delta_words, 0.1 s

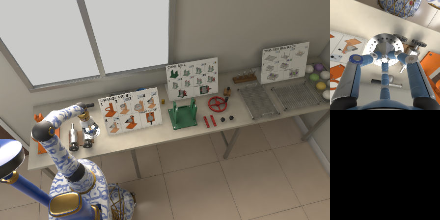R -495 1438 821, 0 100 0, -100 0 0, 19, tips 0 -17 146, 15 8 146, -15 9 146. Base. Camera 1621, 0 83 57, 100 0 0

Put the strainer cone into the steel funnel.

R left 53 up 9 near 1 ccw 2 close 15t500515493i481490489m519489488 B500500500
